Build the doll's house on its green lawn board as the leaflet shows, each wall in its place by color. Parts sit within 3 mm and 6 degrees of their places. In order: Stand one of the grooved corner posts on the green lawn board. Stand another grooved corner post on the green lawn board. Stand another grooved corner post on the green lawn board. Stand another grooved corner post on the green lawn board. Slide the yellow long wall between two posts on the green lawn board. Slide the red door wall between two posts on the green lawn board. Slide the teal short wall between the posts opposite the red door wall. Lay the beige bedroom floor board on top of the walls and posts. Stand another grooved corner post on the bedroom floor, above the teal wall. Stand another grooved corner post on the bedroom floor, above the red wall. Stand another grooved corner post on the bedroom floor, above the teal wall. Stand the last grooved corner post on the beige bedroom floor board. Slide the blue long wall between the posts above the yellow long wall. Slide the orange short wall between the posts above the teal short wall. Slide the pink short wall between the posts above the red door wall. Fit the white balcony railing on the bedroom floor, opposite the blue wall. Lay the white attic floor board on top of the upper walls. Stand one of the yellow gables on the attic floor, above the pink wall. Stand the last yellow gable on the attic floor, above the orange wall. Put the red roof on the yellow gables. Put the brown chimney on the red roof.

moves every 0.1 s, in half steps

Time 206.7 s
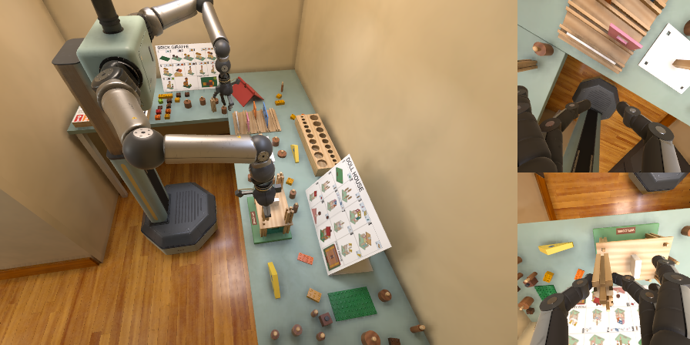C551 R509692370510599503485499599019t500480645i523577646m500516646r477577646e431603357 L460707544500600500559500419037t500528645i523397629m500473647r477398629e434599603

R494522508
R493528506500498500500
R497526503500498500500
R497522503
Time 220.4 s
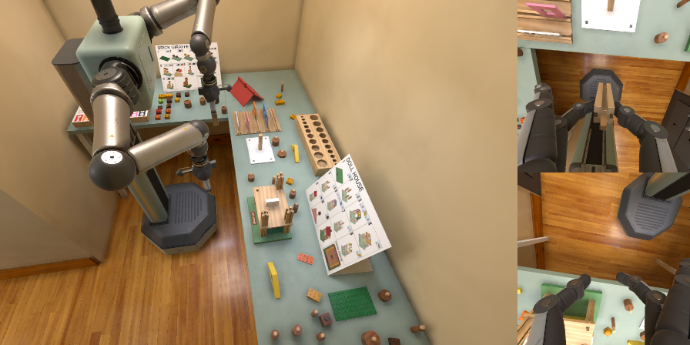C551 R448707406500600500460500592037t500471645i523602629m500526647r477601631e412612348 L450681496500600500517500401018t500519644i523416643m500484646r477410640e448580563

L497500503 B501498500
B503492500
B507484500
B511475500
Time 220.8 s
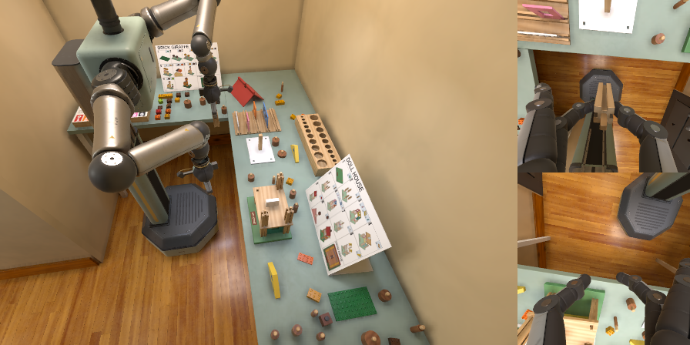C551 R450707402500600500460500592037t500471645i523603629m500526647r477601631e414612345 L452681493500600500517500401018t500519644i523416643m500484646r477410640e450581560

B514467500
B517459501
B520453501
B522449501
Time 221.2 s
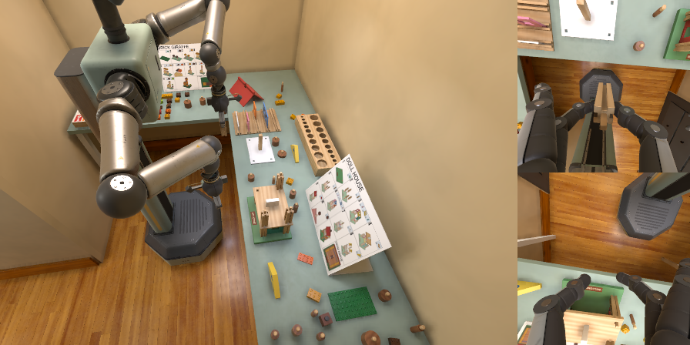C551 R462708385500600500460500591037t500471645i523603629m500526647r477601631e424612329 L463682475500600500517500401018t500519644i523416643m500484646r477410640e459581544

B524445500
B526441500
B526440501
B526438501
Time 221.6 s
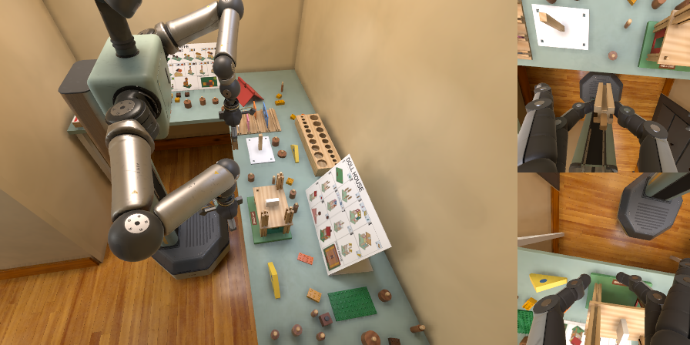C551 R477708361500600500459500591037t500471645i523602629m500526647r477601631e439612306 L478682451500600500517501401018t500519644i523416643m500484646r477410640e474581521

B526439501
B526441500
B524444500
L498498504 B521450501
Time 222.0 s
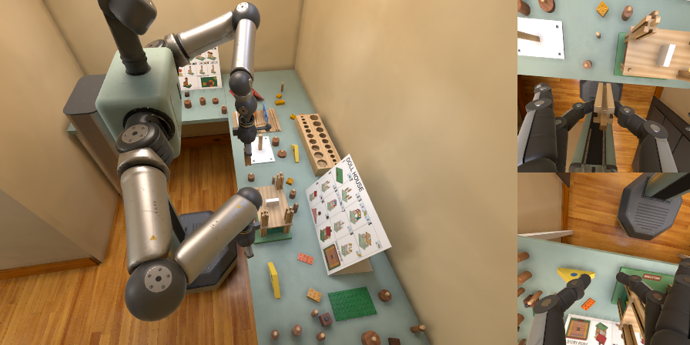C551 R492708338500600500459500591037t500471645i523602629m500526647r477601631e454612282 L493682428500600501517501402018t500519644i523416643m500484646r477410640e489581498

B519455501
B517462500
B514469500
B510476500
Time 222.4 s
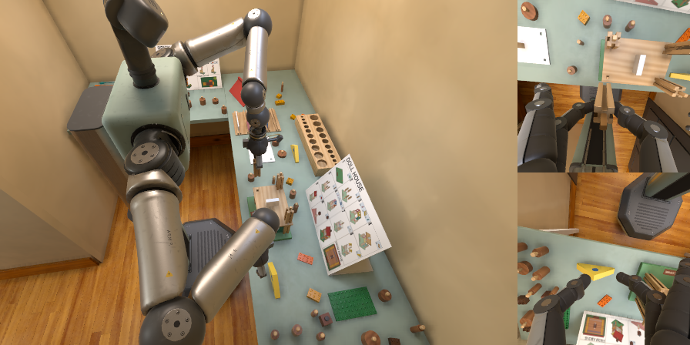C551 R501708323500600500459500591037t500471645i523602629m500526647r477601631e464612267 L502681414500600501517501402018t500519644i523416643m500484646r477410640e499580483

B506485500
B503493500
hold
hold
